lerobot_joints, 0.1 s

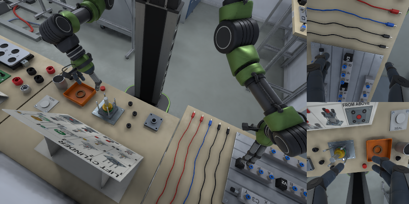R joints -8 -1 103 37 -90 109, 459 -101 169, 0 -2 -100, -11 -99 2, 65, tips 0 -42 145, 12 41 147, -12 41 147. L joints 41 32 51 -27 -113 -45, 442 593 140, 0 0 -100, -100 0 0, 126, tips 0 75 145, 12 -74 147, -12 -74 147. Torso joints 845. Base. Camera 807 267 726, -56 -12 -82, -35 93 10
{"right_j1.pos": -8.2, "right_j2.pos": -1.2, "right_j3.pos": 103.1, "right_j4.pos": 37.5, "right_j5.pos": -90.2, "right_j6.pos": 108.5, "right_grip.pos": 52, "right_thumb_x.pos": 0.0, "right_thumb_y.pos": -41.5, "right_thumb_z.pos": 145.4, "right_index_x.pos": 11.5, "right_index_y.pos": 40.7, "right_index_z.pos": 146.7, "right_middle_x.pos": -11.5, "right_middle_y.pos": 40.9, "right_middle_z.pos": 146.7, "left_j1.pos": 40.8, "left_j2.pos": 32.5, "left_j3.pos": 51.0, "left_j4.pos": -27.2, "left_j5.pos": -113.4, "left_j6.pos": -45.0, "left_grip.pos": 100, "left_thumb_x.pos": 0.0, "left_thumb_y.pos": 75.2, "left_thumb_z.pos": 145.4, "left_index_x.pos": 11.5, "left_index_y.pos": -74.1, "left_index_z.pos": 146.5, "left_middle_x.pos": -11.5, "left_middle_y.pos": -74.1, "left_middle_z.pos": 146.5, "t1.pos": 845.0, "forward.pos": 0.0, "left.pos": 0.0, "turn_left.pos": 0.0}

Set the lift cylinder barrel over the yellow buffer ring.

{"right_j1.pos": 1.3, "right_j2.pos": -3.1, "right_j3.pos": 104.0, "right_j4.pos": 38.6, "right_j5.pos": -95.5, "right_j6.pos": 100.7, "right_grip.pos": 52, "right_thumb_x.pos": 0.0, "right_thumb_y.pos": -41.8, "right_thumb_z.pos": 145.4, "right_index_x.pos": 11.5, "right_index_y.pos": 41.1, "right_index_z.pos": 146.7, "right_middle_x.pos": -11.5, "right_middle_y.pos": 41.2, "right_middle_z.pos": 146.7, "left_j1.pos": 40.8, "left_j2.pos": 32.6, "left_j3.pos": 50.7, "left_j4.pos": -27.2, "left_j5.pos": -113.2, "left_j6.pos": -45.0, "left_grip.pos": 100, "left_thumb_x.pos": 0.0, "left_thumb_y.pos": 75.2, "left_thumb_z.pos": 145.4, "left_index_x.pos": 11.5, "left_index_y.pos": -74.1, "left_index_z.pos": 146.5, "left_middle_x.pos": -11.5, "left_middle_y.pos": -74.1, "left_middle_z.pos": 146.5, "t1.pos": 845.0, "forward.pos": 0.2, "left.pos": 0.1, "turn_left.pos": 0.0}
